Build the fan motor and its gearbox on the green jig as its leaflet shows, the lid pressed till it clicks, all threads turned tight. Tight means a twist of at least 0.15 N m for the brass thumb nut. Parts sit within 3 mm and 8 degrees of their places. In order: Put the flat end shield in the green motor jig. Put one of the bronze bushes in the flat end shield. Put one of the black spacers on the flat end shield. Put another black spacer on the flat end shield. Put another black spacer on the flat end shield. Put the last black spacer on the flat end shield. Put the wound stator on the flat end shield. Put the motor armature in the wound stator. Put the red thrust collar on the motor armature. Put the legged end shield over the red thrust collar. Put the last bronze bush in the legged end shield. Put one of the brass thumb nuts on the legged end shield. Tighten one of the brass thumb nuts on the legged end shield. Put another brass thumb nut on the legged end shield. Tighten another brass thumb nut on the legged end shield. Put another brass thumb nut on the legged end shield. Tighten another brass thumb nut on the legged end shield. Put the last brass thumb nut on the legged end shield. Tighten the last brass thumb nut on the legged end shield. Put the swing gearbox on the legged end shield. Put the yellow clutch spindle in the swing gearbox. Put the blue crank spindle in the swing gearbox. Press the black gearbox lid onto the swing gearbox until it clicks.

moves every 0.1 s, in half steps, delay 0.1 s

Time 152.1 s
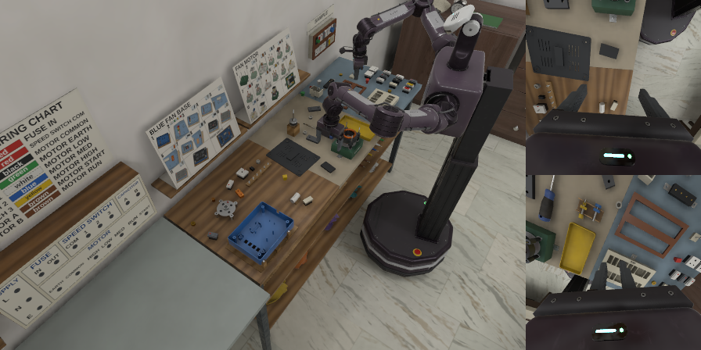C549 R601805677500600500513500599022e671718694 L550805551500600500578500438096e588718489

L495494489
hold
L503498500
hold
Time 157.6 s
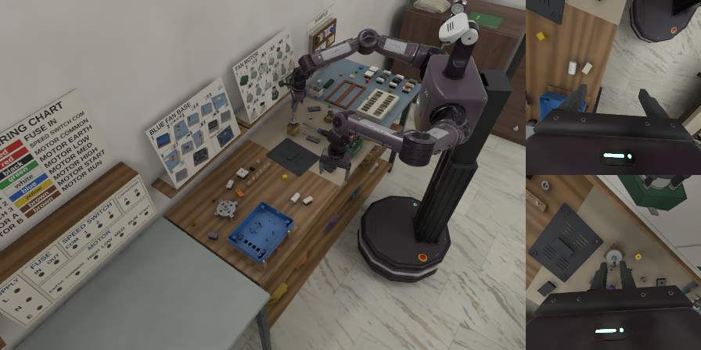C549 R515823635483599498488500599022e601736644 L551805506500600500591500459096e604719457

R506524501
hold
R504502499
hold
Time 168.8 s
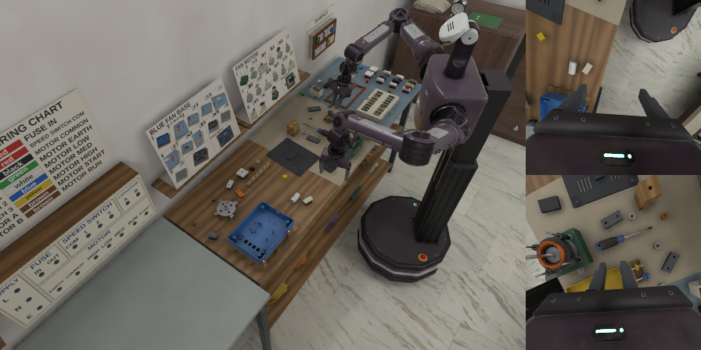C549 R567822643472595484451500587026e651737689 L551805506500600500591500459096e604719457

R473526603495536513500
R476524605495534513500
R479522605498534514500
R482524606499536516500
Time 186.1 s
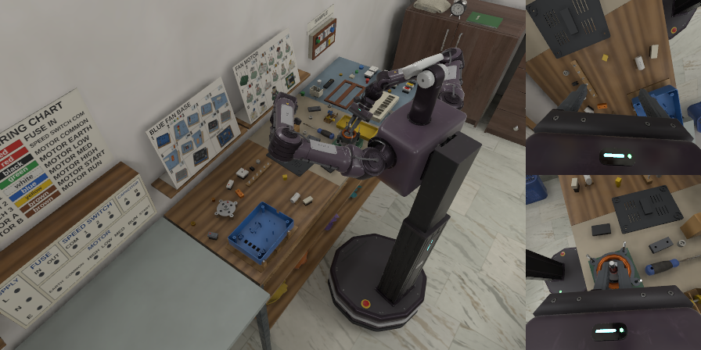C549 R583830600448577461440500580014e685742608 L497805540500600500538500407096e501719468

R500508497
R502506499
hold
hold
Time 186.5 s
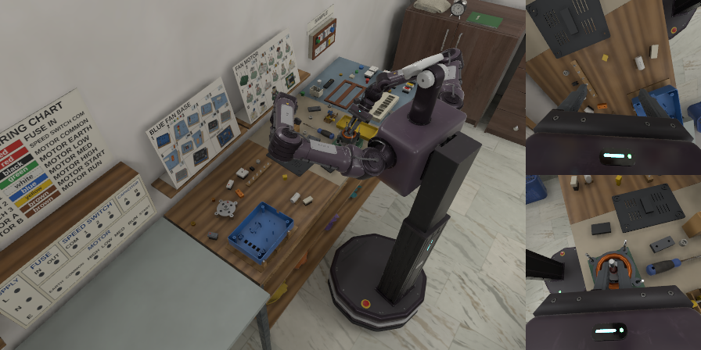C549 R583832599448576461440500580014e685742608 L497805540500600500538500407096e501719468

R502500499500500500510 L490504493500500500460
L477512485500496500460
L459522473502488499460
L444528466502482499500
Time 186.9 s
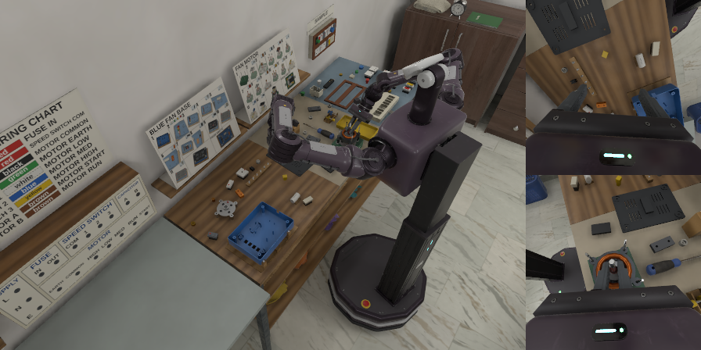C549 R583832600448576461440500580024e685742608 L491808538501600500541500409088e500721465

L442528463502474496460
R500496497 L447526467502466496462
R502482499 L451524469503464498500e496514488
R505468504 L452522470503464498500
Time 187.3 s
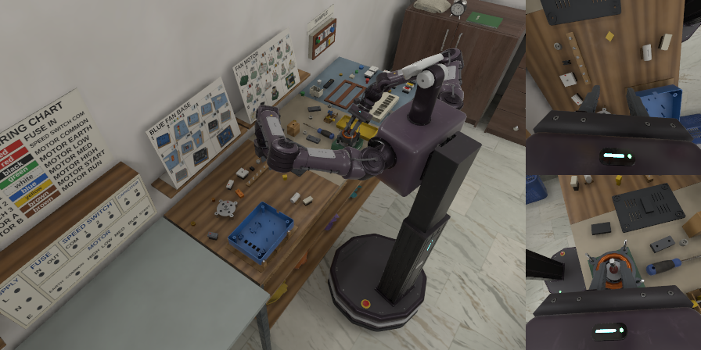C549 R583830599449577461440500580024e685742608 L479814531503600502561500421036e499726460

R519454521503500498500 L452522470503464498500
R538450539508500494500 L452524470503464498500
R553458561516502488500 L453522472503464498500
R566472576523504484500 L453522472503466498500
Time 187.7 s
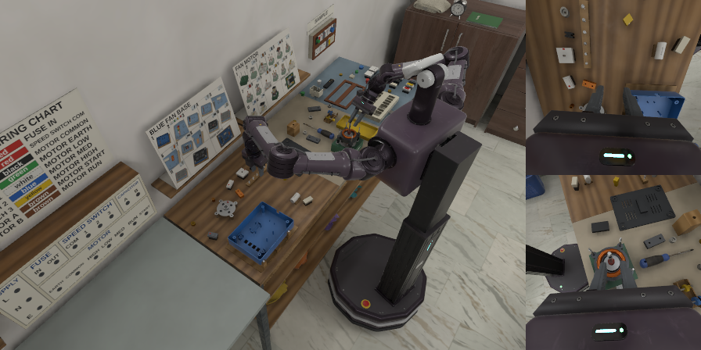C549 R590821608452581467440497580024e691738605 L468819525505600506581500441036e498730457

R571480582529504482500 L451522473504466499500
R571480579532504480500 L451522473504464499500
R570480578533504477500 L452522470504464499500
R568480579533504477500 L450522471504464499500
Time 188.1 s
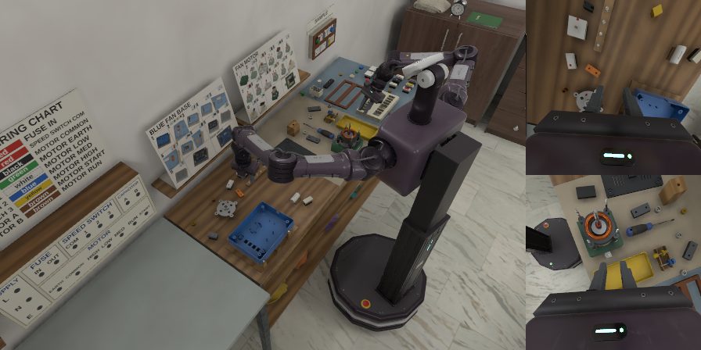C549 R603817623462591485442489581024e696736602 L458824520504599509592500461036e498733456

R568478579531504478500 L450522471504466499500e496530501
R570478581532504480500 L451524473506466501500e496532501
R570478581534506478500 L452524470506464501500
R571476579534506478500 L450522471506464501500
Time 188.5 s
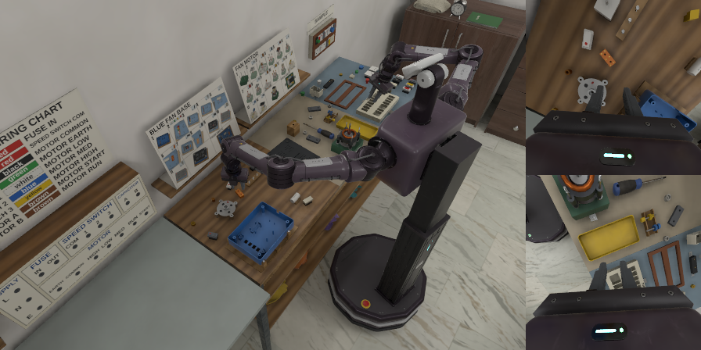C549 R618812640477597508442479579024e699734600 L446830514502599514599500487036e497738455

R571476579532504480500 L445524468503468500500
R568476579528504480500e500490497 L444528469503474500500
R560478570521504485500e500490497 L457534474503482500500
R549480556513502491500e503498498 L473540482501492502500
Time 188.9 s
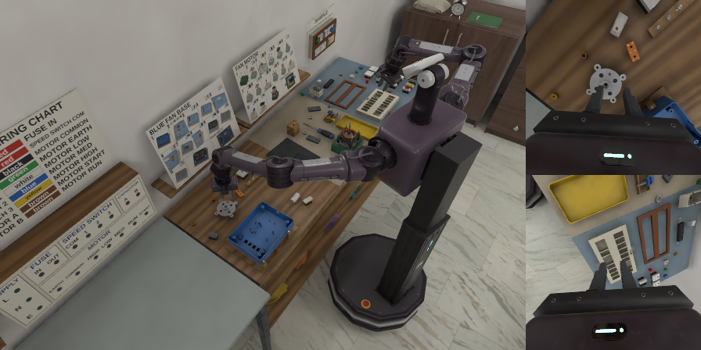C549 R634807659493595531441471575024e701733598 L433837507499599517599499511036e496744459

R537486538507500495500e502498499 L489532491501496502500
R523492523503500498500 L500522497
R513496511 L503510498
L502502499
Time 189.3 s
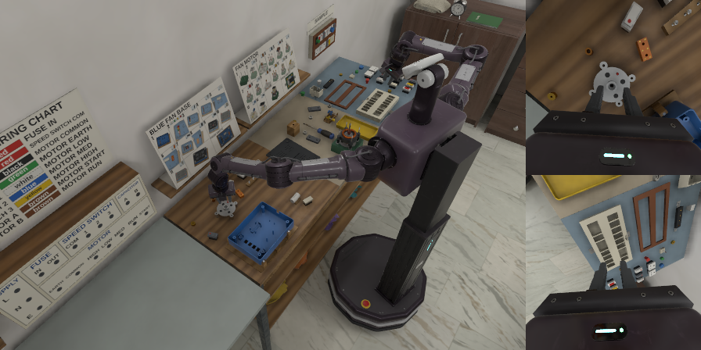C549 R639805664495594533440470574024e702734597 L432843506498598517599500513036e496746461

R502498499
hold
L503500498
L502512499
L499526498
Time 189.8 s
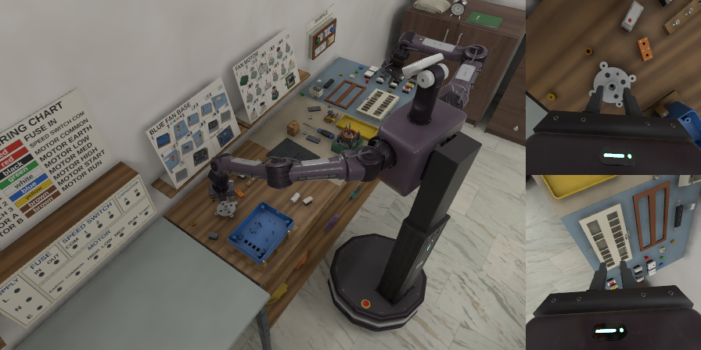C549 R639805664495594534440470574024e702734598 L431844506498598517599500513036e496747462

L499536498
L500540500501502502500
L502532499
L502522499
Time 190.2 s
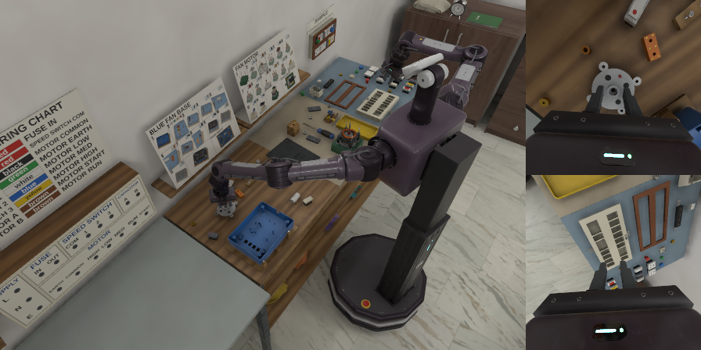C549 R639805665495594534440470574024e702734598 L431852506498598517599500512036e496751464

hold
L503500500
hold
L503498498
L503498498500500500465
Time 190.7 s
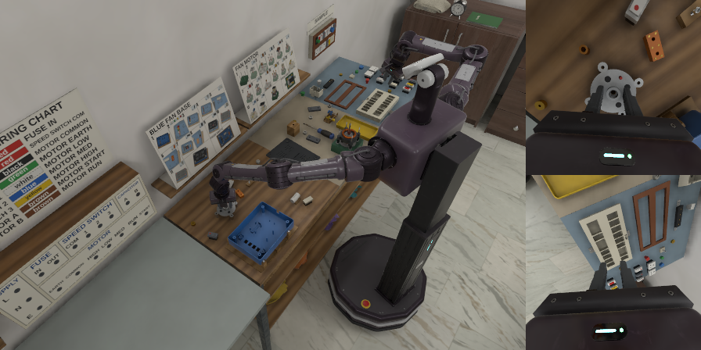C549 R639805664495594534440470574024e702734598 L431854506498598518599500512036e496752465

hold
hold
hold
hold
hold
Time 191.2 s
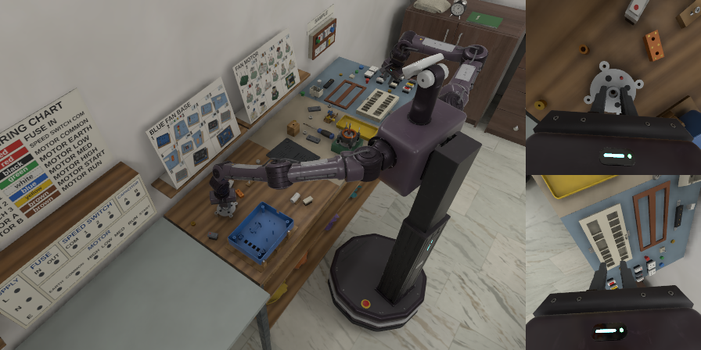C549 R639805664495594534440470574024e702734598 L431854506498598518599500512024e496752465

L502496499
L502484499
L504466499
L515442507
L529426516
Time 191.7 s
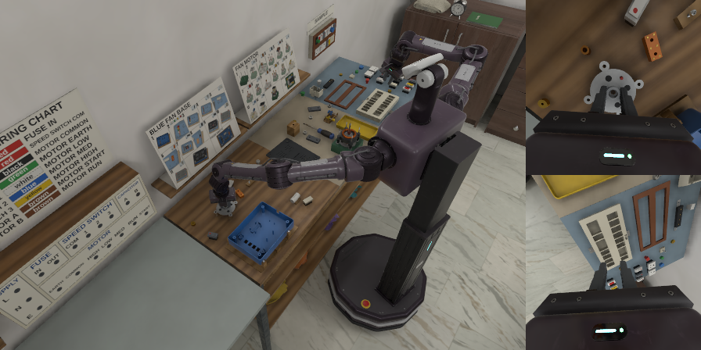C549 R639805665495594534440470574024e702734598 L431849507498598517599500512024e496749462

L554432531500502500500e505462465
Re495498503 L576450544499504498500e505470469
L587466553499506498500e504480475
R504502499 L591476556500506500500
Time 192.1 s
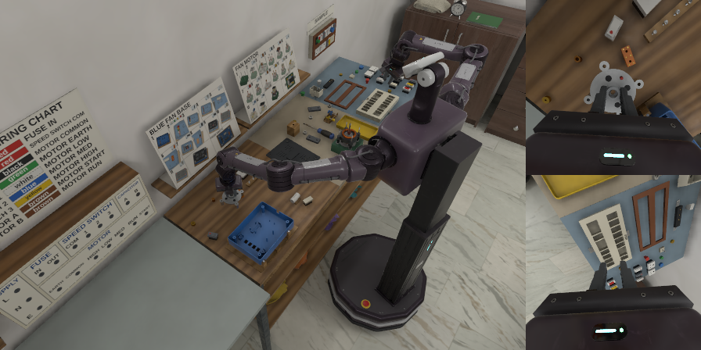C549 R639804664495594534440470574024e702733598 L441837513498598518599501510024e497743455

L592476557500506500500
L592478557500508500500
L591478556502510499500
L591478556502510499500
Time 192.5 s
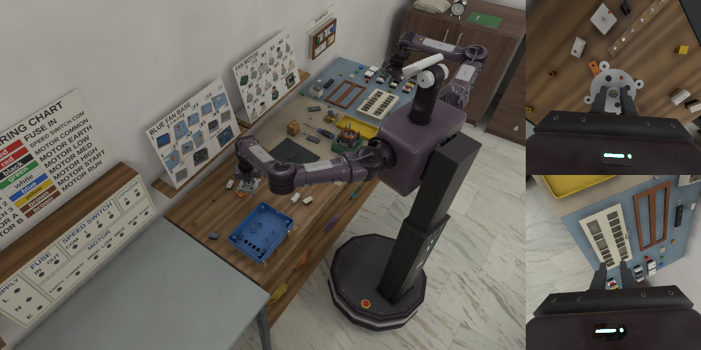C549 R640805665495594534440470575024e702734598 L464832527498598517600501504024e497741451

L591478556499510498500e494488529
L591478556499510498500e493484539
L591476558502510499500e494486543
L591478556500510500500e494488543
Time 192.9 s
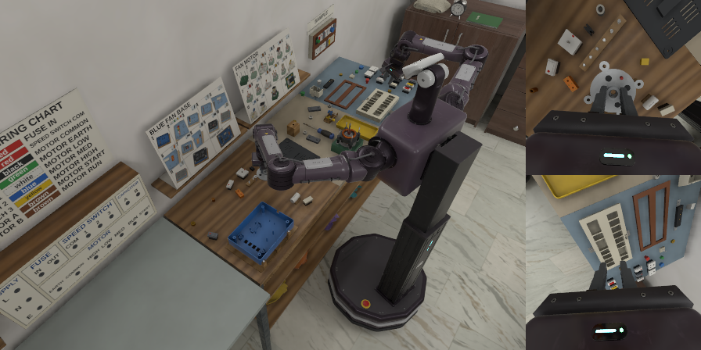C549 R640805665495594534440470574024e702734598 L481828538500599517600501498024e497739456

L591478556500510500500e495488555
L590478554500510500500e498484563
L590478554502510499500
L591476556502510499500
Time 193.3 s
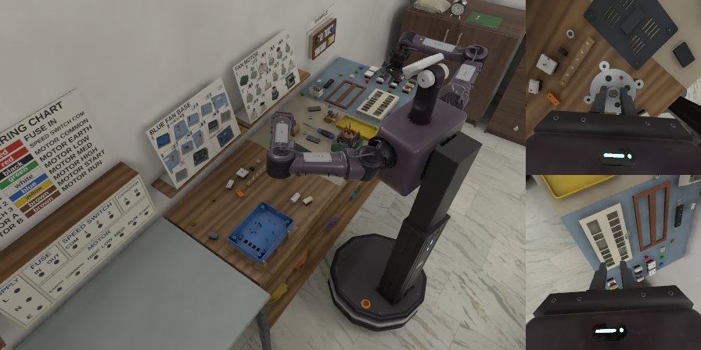C549 R640805665495594534440470574024e702734598 L501824550501599517600501490024e496736466

L591478556500510500500
L588478555500508500500
L588478555502508499500e518484580
L590476554502510499500e523482581
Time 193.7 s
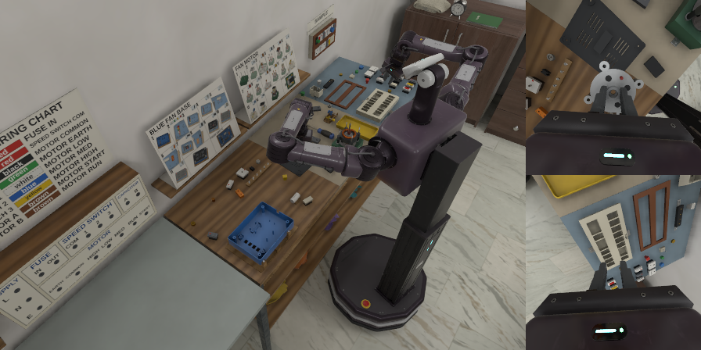C549 R640805665495594533440470575024e702734598 L524818564502599517599501483024e499733486

L590476554500510500500e529488585
L590478554500510500500e536488585
L588478555502510499500e541490581
L588476555502510499500e550476577
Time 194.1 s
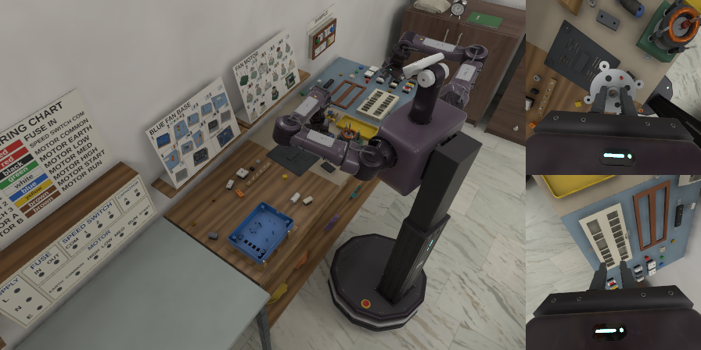C549 R640805665495594533440470575024e702734597 L544814576503599517597501475024e507730504

L590478554502510499500e560468578
L589478552500508500500e565474574
L589476552500506500500e567486570
L587476553502506499500e571490565
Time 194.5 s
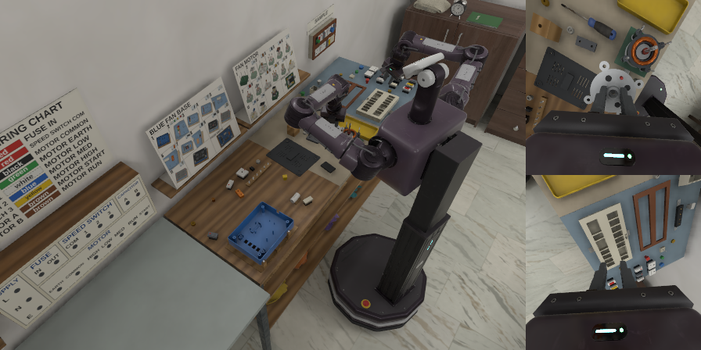C549 R640805665495594534440470574024e702734597 L561810587505599516595501470024e517725516

L580478551
L570484543502502499500
L554500531
L536516519
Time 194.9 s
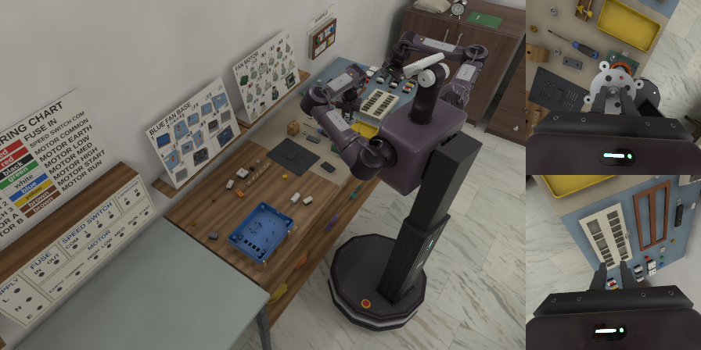C549 R640805665495594533440470575024e702734598 L581806599506598517594500467024e534724530

L516522508
L503520500
L499510496
hold
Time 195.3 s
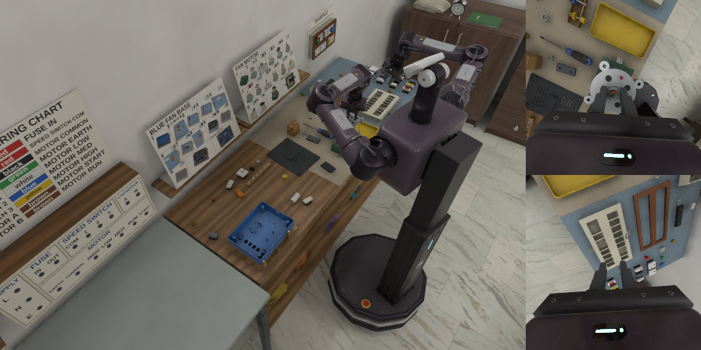C549 R640805665495594533440470575024e702734598 L584811601506598517594500467024e536727532

hold
hold
hold
hold
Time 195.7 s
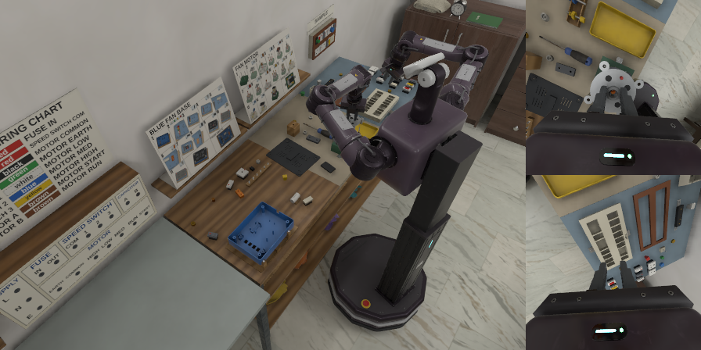C549 R640805665495594533440470575024e702734598 L584811601506598517594500467024e536726532

L498498494
hold
hold
hold
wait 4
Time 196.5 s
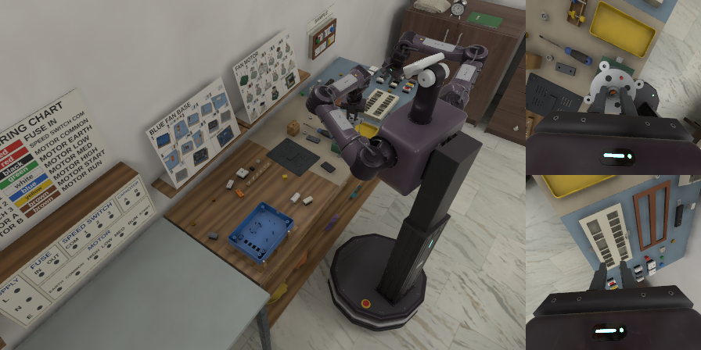C549 R640805665495594533440470575024e702734598 L584811601506598517594500467024e536726532

hold
L499500498
L499504498500498500500
L498508497500496500500
L498510497501496502500
L498510497501496502500
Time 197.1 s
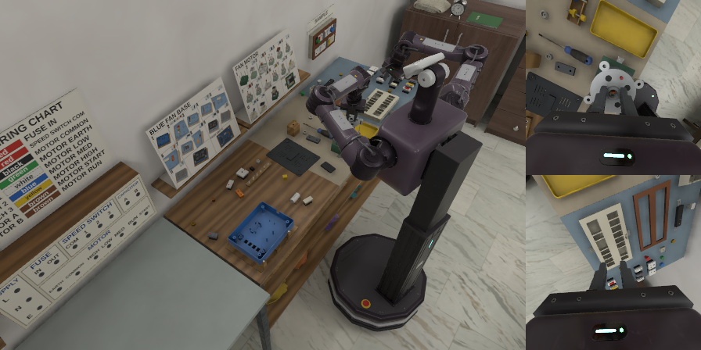C549 R640805665495594533440470575024e702734598 L584813601505598517595501469024e536728532

L499508496500496500500
L499508496500494500500
L499508498
L499508498
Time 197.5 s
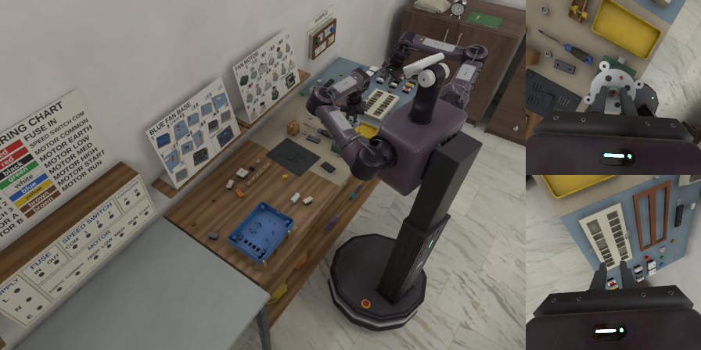C549 R640805665495594533440470574024e702734598 L584815601504598517596501472024e536729533

L499506496
L499506496
L500508497
L500508497
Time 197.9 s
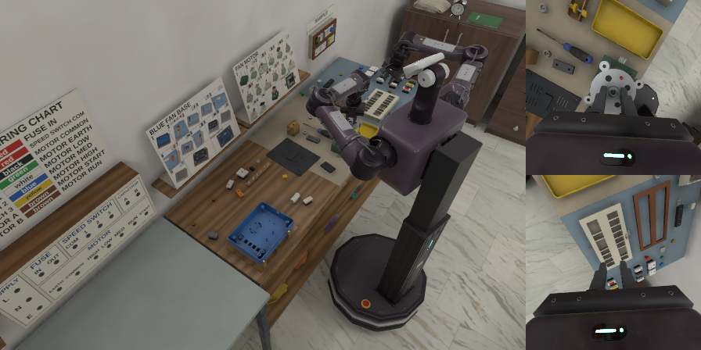C549 R640805665495594533440470575024e702734598 L584817601504598517596501472024e536730533

L500508497
L499508496
L499508496
L498508497
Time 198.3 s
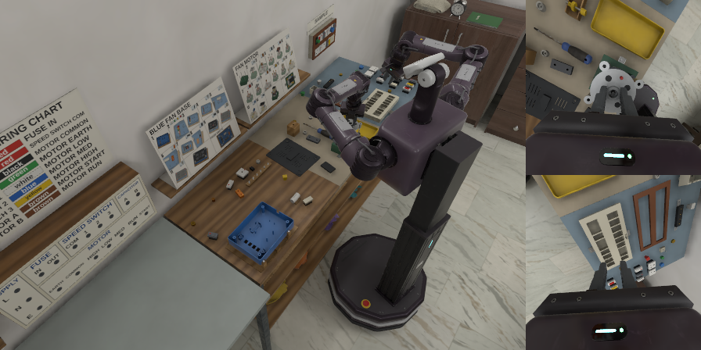C549 R640805665495594533440470575024e702734598 L584819601504598517596501472024e536732533

L499508498
L499506498
L499506498
L500508497
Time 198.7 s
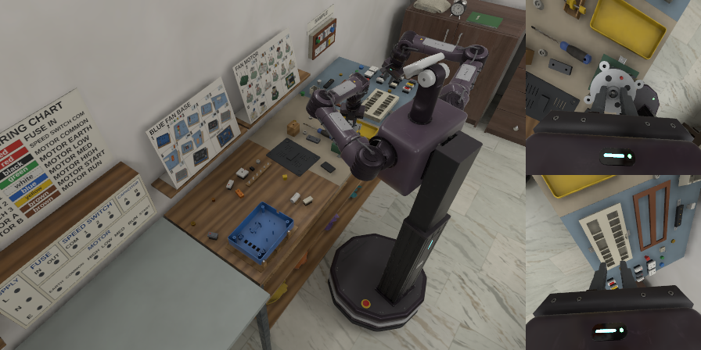C549 R640805665495594533440470574024e702734598 L584821601504598517596501472024e536733533

L499510496
L499510496
L499498496
hold
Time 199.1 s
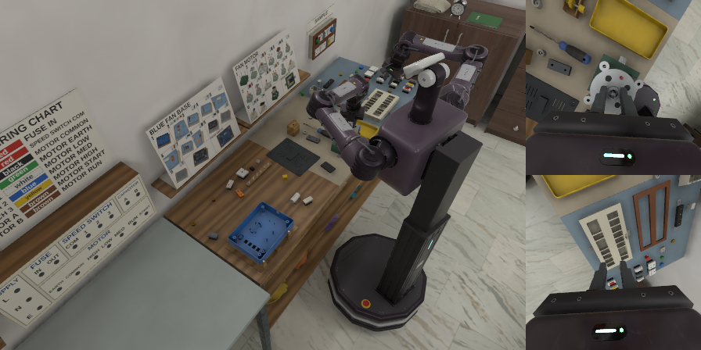C549 R640805665495594533440470575024e702734598 L584823601504598517596501472024e536734534

hold
hold
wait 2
L498496497500500500500
L499494496503500498500
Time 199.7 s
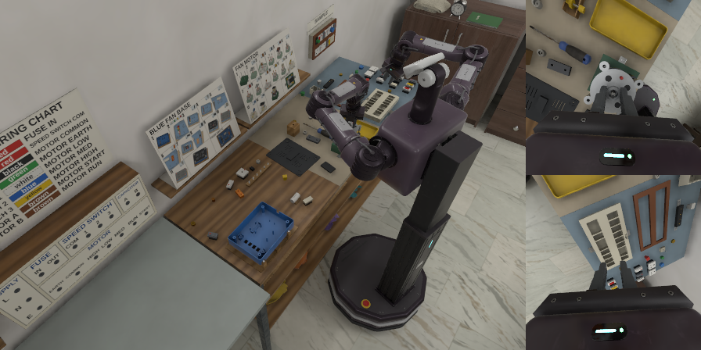C549 R640805665495594533440470574024e702734598 L584823601504598517596501472024e536734533

L499494496505500497500
L499498496
L500504497502500499500
L500508497
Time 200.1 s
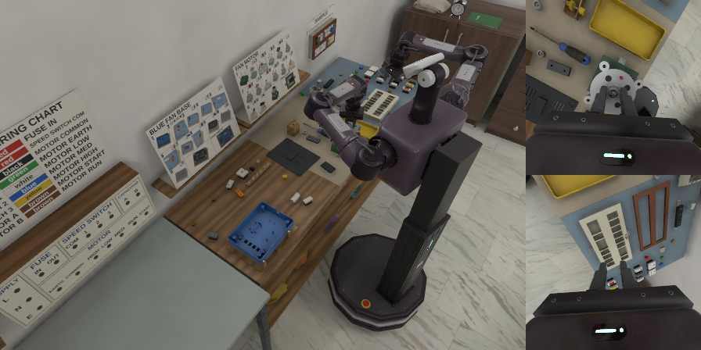C549 R640805665495594534440470574024e702734598 L584823601506598519596499472024e534734532

L499510496
L499498496
hold
L499492496
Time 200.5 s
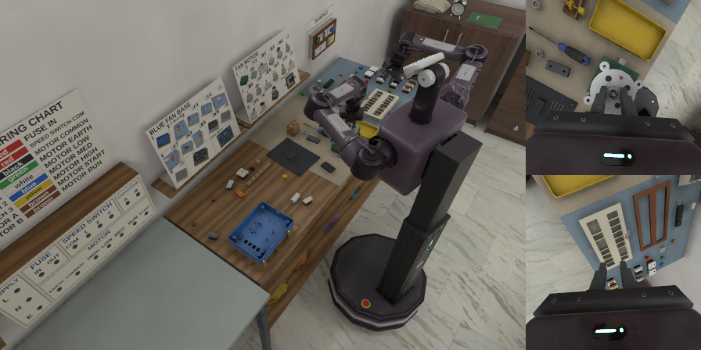C549 R640805665495594533440470575024e702734598 L584823601506598520596499472024e534734532

hold
hold
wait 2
L499496496504500499500
L500494493510500497500
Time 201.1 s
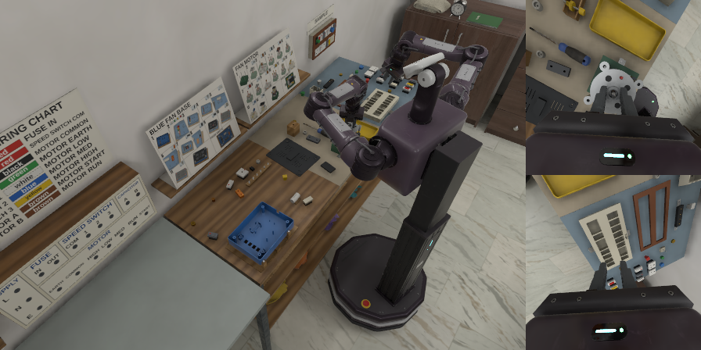C549 R640805665495594533440470575024e702734598 L584823601506598520596500472024e534734532

hold
L499502496503500498500
L500506497
L500508497
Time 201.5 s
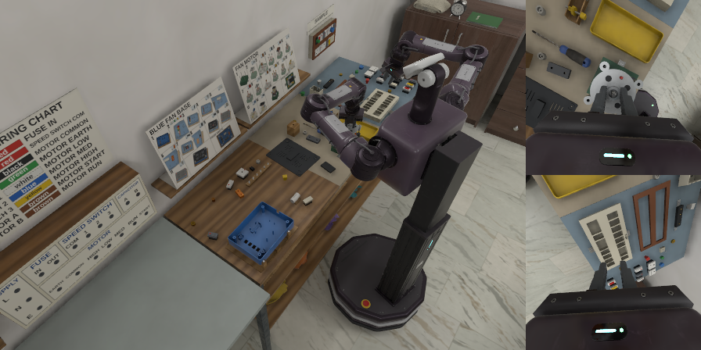C549 R640805665495594533440470574024e702734598 L584823601508597525596499473024e531735531

L500510497
L499510496
L499508496
L499508496
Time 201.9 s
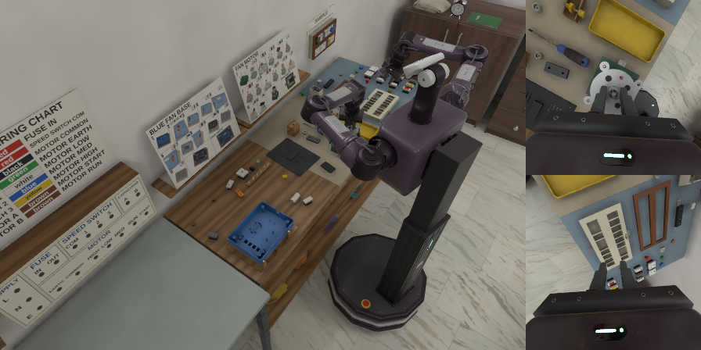C549 R640805665495594533440470575024e702734598 L584826601508597525596499472024e531736531

L499508496
L500508497
L500508497
L499506496
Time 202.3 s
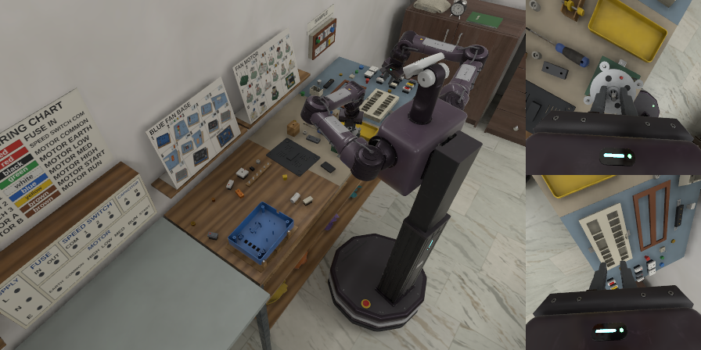C549 R640805665495594533440470574024e702734598 L584828601508597525596499473024e531738531

L499502496
hold
hold
L500500497500500500510
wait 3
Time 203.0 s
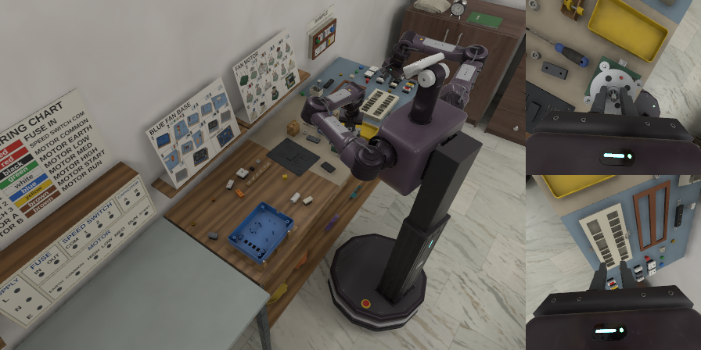C549 R640805665495594533440470574024e702734598 L584829601507597525596500472024e531738531

hold
hold
L499492496
L499478496
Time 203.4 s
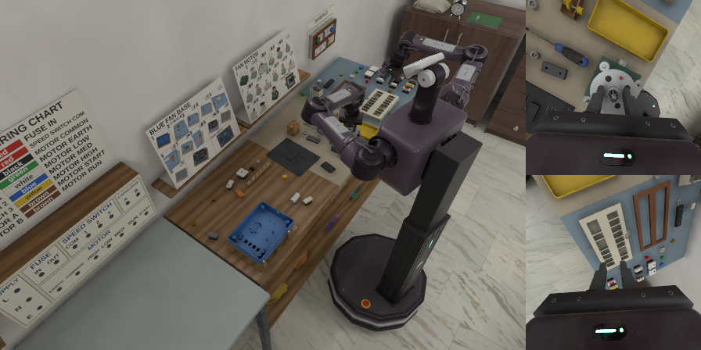C549 R640805665495594533440470575024e702734598 L584829601508597525596500472034e531738531

L497458495500498500500
L487434492e492466489
L468424483500496500500e477456475
L440438467502492499500e454466456
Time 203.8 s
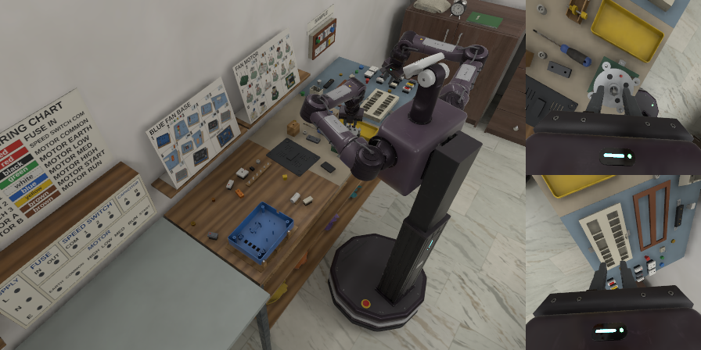C549 R640805665495594533440470575024e702734598 L582818600507597525596499474034e528731528

L417464456502488499500e439482442
L405492452502484499500e436502438
L401512450503480500500e439510435
L402520449504476499500e444514432
